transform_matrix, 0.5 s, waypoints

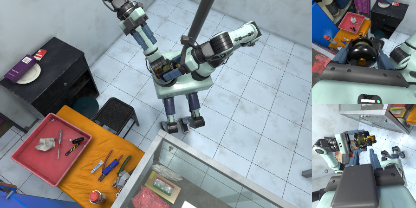R 73 -277 579, 65 47 -60, -11 -72 -68, 34. L 157 -213 502, -16 -72 -67, -87 42 -24, 76. Camera 632 -415 1158, -45 15 -88, 24 97 4
right matrix: 0.752 -0.114 0.649 0.073 -0.512 -0.721 0.467 -0.277 0.415 -0.683 -0.601 0.579; gripper: 0.034
left matrix: -0.460 -0.873 -0.164 0.157 -0.544 0.423 -0.725 -0.213 0.702 -0.244 -0.669 0.502; gripper: 0.076

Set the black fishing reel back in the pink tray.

right matrix: 0.766 -0.151 0.625 0.087 -0.524 -0.710 0.470 -0.249 0.372 -0.687 -0.624 0.544
left matrix: -0.482 -0.865 -0.141 0.153 -0.567 0.431 -0.702 -0.221 0.668 -0.259 -0.698 0.503; gripper: 0.037
